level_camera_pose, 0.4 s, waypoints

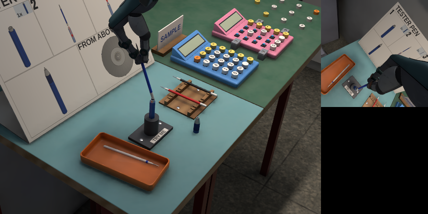R -15 539 818, 32 93 -16, -84 36 42, 0, tips 15 37 124, 21 48 125, 4 52 125. Camera 735, 3 63 78, 100 -5 0
R496635454532593484416536542000t500500500i500500500m500500500

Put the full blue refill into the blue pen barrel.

R504636451502600500410502544000t501502500i500503501m500499500
